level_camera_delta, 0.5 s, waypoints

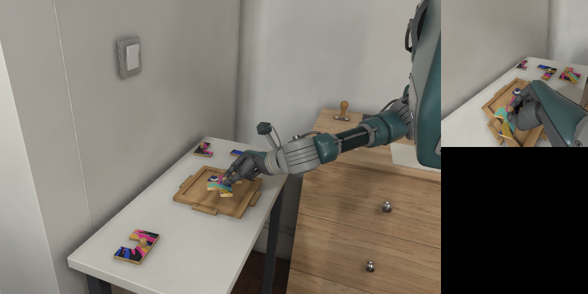R 31 474 799, -74 67 -5, -6 2 100, 3, tips 15 33 124, 16 58 125, 7 45 63, -10 43 56, -22 42 51. Base. Camera 550, 1 43 90, 100 -3 0

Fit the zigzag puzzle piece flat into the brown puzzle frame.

R512507539500544500497t501511496i502489496m500500500r500500500l501499500 B500500500
